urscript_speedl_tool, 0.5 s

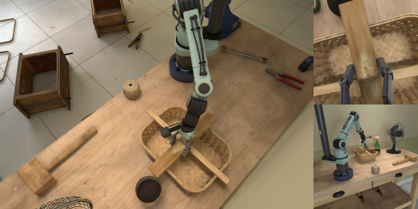R 47 728 299, -22 95 -21, -70 0 72, 44. Camera 854, -3 84 54, 100 4 0

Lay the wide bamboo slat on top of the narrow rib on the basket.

speedl(in_tool([0.000, 0.000, 0.000, 0.00, 0.00, 0.00]), a=5)
rq_move(65)
